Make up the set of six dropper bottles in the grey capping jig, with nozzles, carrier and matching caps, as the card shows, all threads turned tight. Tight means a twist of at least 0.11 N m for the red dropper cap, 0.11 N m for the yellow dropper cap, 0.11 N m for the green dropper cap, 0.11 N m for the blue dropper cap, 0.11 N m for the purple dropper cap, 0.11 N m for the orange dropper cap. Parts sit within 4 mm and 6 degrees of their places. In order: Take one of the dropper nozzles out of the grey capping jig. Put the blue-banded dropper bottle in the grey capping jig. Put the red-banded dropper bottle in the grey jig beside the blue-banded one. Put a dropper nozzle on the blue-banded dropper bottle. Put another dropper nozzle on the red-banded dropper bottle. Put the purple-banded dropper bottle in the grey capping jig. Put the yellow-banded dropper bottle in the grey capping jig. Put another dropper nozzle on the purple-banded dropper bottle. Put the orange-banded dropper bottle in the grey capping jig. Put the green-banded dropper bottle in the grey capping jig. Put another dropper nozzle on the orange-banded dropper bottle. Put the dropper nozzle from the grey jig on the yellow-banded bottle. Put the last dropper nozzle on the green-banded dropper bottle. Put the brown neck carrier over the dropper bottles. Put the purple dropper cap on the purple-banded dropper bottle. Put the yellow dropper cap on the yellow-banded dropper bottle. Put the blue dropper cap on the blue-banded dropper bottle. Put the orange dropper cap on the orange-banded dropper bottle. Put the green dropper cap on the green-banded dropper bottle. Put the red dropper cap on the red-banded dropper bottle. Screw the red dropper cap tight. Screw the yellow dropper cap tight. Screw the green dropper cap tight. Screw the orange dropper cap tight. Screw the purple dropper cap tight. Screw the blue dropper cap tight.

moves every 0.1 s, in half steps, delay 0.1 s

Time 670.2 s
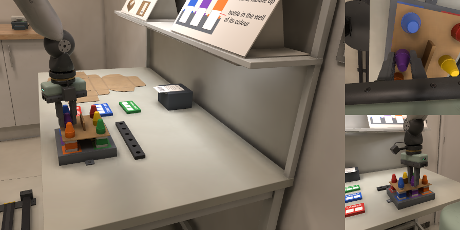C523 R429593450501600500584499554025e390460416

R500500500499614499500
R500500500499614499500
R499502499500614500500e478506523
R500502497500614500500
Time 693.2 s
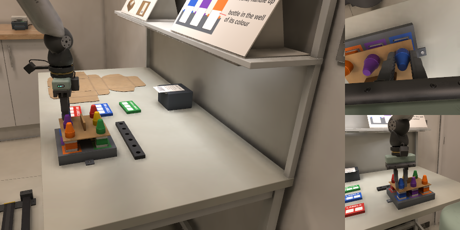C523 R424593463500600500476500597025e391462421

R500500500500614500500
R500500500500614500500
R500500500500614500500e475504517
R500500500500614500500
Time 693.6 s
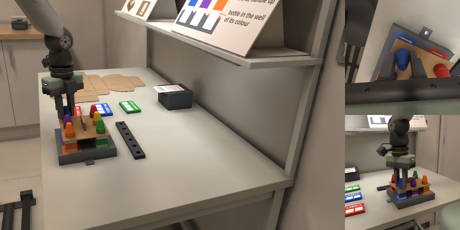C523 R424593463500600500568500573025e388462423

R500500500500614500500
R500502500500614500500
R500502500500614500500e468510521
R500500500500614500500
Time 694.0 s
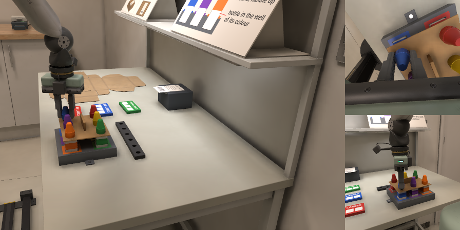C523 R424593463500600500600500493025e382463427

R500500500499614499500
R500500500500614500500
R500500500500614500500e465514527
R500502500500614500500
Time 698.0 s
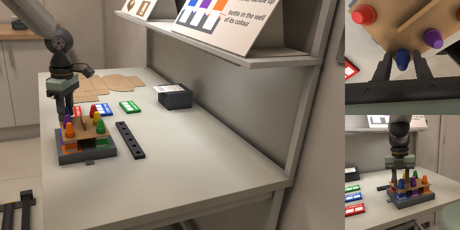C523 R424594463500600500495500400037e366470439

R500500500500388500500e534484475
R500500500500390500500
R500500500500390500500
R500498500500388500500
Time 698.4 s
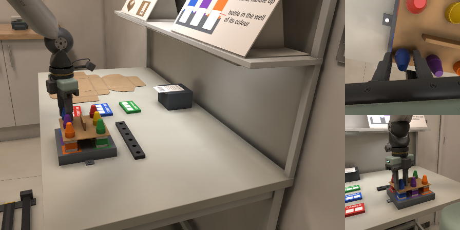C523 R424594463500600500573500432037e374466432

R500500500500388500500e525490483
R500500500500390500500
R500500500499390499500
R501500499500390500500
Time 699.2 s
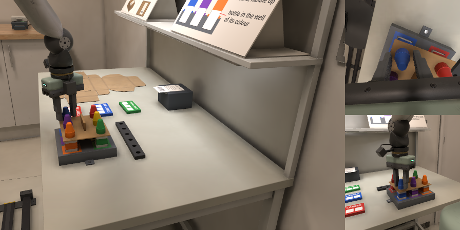C523 R424594463500600500555500583037e387462424

R500500500500390500500
R500500500500400500500
R500500500500442500500
R500500500500482500500
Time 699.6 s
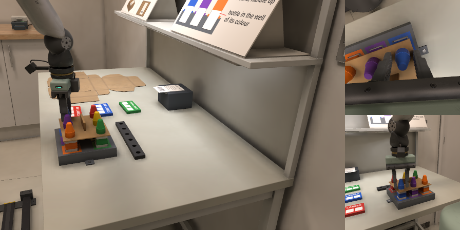C523 R424594463500600500482500598037e392462421

hold
hold
R500500500500502500484
hold
hold
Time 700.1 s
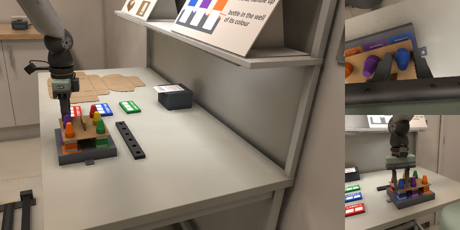C523 R424594463500600500479500598031e392462421

R500500500500500500493
R500500500500510500500e493500504
R500500500500552500500e484500509
R500500500500594500500
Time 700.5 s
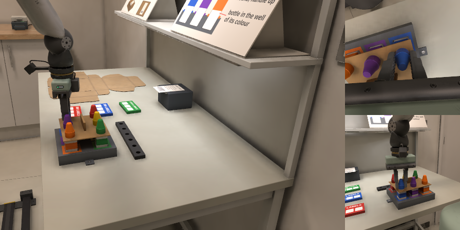C523 R424594463500600500482500598025e392462421

R500500500500612500500
R500500500500614500500
R500500500500612500500e472504517
R500500500500612500500
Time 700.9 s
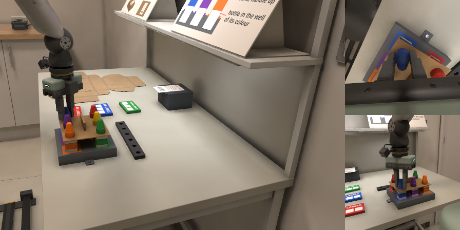C523 R424594463500600500558500581025e388462424

R500500500500612500500
R500500500500612500500
R500502500500614500500e468508521
R500502500499614499500
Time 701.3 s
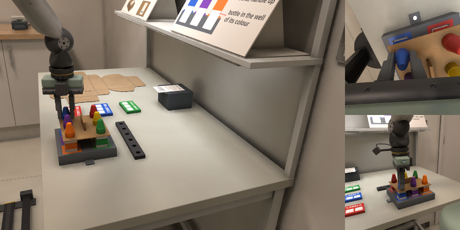C523 R424594463500600500600500508025e382463427

R500500500499612499500
R500500500500612500500
R500500500500612500500e463516525
R500500500500612500500
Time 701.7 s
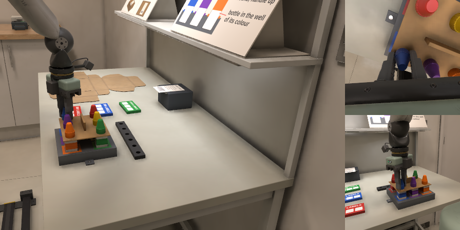C523 R423594463499600500569500428025e375466432

R500502500499614499500
R501502499499614499500e457524533
R500500500500612500500
R500500500500612500500e456530532
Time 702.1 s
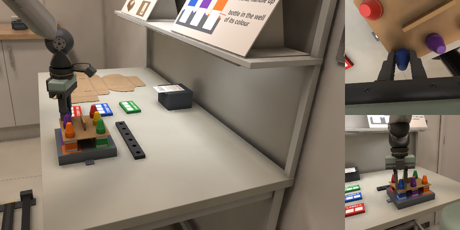C523 R424594463500600500488500401025e366470439

R500502500500612500500
R500502500500612500500
R500500500500612500500e456542535
R500500500500612500500
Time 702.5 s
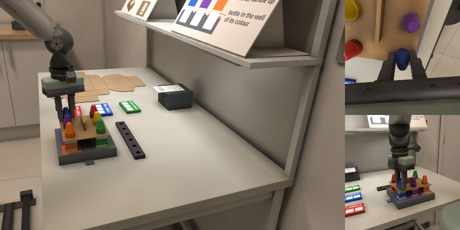C523 R424594463500600501416500445025e357477445

R500502500499614499500
R500502500500610500500e465546529
R500500500500596500500
R500500500500584500500
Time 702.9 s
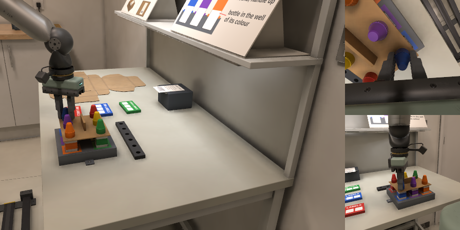C523 R424594463500600500404500528025e348487452

R500500500500578500500e481534517
R500500500500572500500
R500500500500550500500
R500500500500528500500
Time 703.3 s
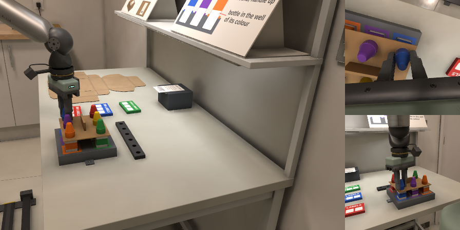C523 R424594464500600500437500577025e343494456

R500500500500516500504
R500500500500510500500
hold
hold
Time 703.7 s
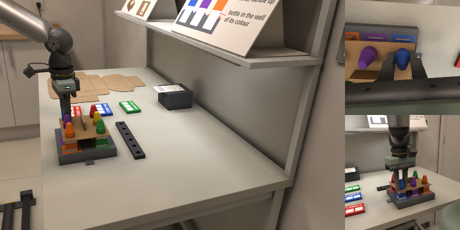C523 R424594464500600500449500586025e342496457

hold
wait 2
R500500500500502500512
hold
hold
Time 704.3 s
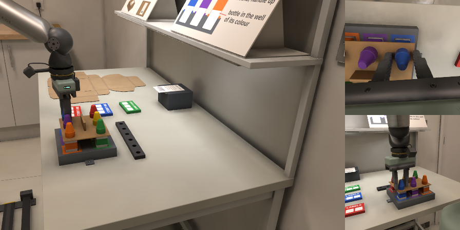C523 R424594464500600500450500586037e342496457

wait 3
R500500500500500500484
hold
hold
R500500500500500500493
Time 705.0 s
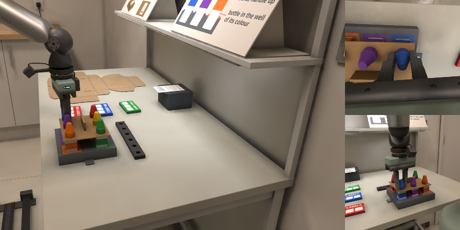C523 R424594464500600500450500586025e342496457

R500500500500504500500
R500500500500524500504
R500500500500540500500e490520509
R500500500500536500500
R500502500500524500500
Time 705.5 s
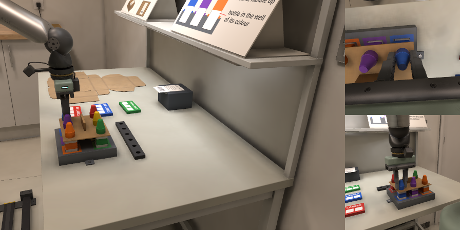C523 R424594464501600500464500593025e341498458

R500502500500514500500
R500500500500510500500
hold
hold
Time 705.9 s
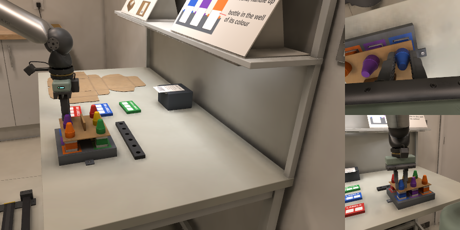C523 R424594463501600500476500597025e340499459

hold
hold
hold
R500500500500502500512
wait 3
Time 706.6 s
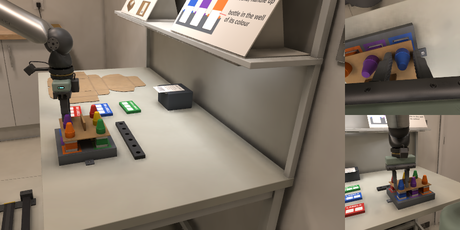C523 R424594463501600500477500597037e340500459

hold
hold
R500492500
R500482500
R500466500
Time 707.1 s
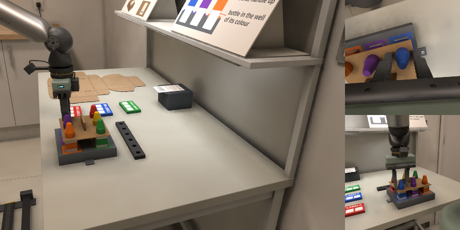C523 R424594463501600500477500597037e340499458

R500458500e489488485
R499470499e484518503
Re482548522
Re483562529
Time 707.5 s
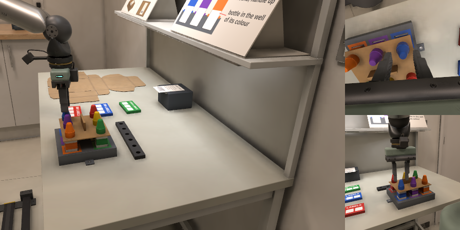C523 R424586463501600500477500597037e338499457

Re486566529
Re487570528
Re493568525
R501500501500500500533e497568524
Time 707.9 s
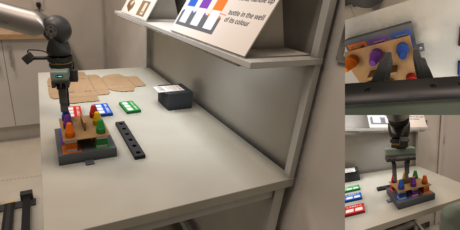C523 R424586463501600500477500597037e334513463

R501482501e499542514
R500452500e501498499
R499432499e501470489
R500428500e503468489
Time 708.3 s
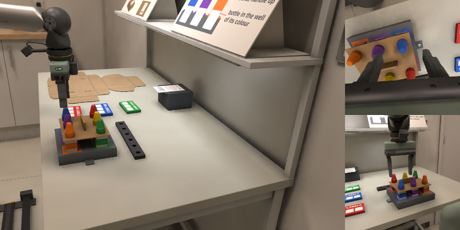C523 R424579463501600500477500597070e333521466

R500434500e503482494
R500442500e504492499
R500456500e507490499
R500470500
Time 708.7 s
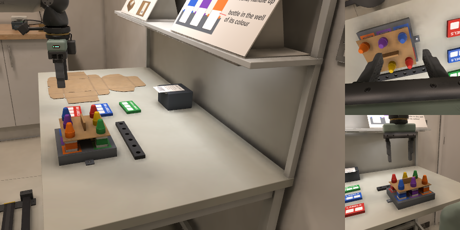C523 R424565463501600500477500597070e333517464

R500484500
hold
hold
hold
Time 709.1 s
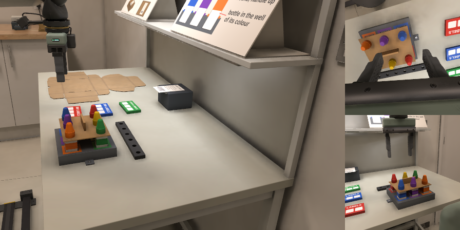C523 R424562464501600500477500597070e333515463

hold
hold
hold
hold
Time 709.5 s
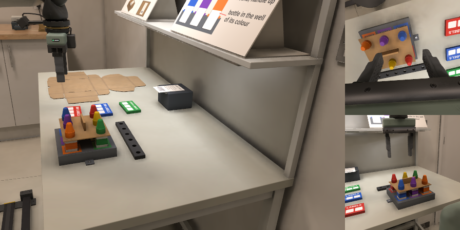C523 R424562464501600500477500597070e333515463

hold
hold
hold
hold
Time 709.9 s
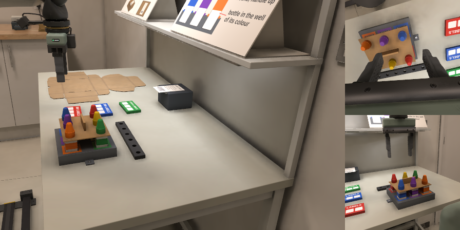C523 R424562464501600500477500597070e333515463

done
